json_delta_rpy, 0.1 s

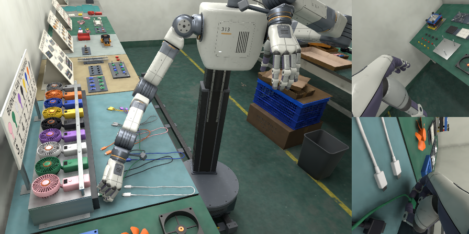R 612 -523 10, 17 -60 -78, 96 29 -1, 4, tips 18 33 106, 18 59 108, 6 44 64, -10 41 57, -21 41 51. L 606 -13 498, 0 0 -100, -100 0 0, 96, tips 15 12 123, 21 -106 124, 4 -106 125, -13 -107 122, -28 -104 102. Base. Camera 1285 -322 791, -84 6 -54, 4 100 5

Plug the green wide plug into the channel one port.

{"right": {"position": {"x": -1.0, "y": -1.2, "z": -0.1}, "rotation": {"roll": 0.2, "pitch": 0.1, "yaw": 1.6}, "grip": 0.00}}
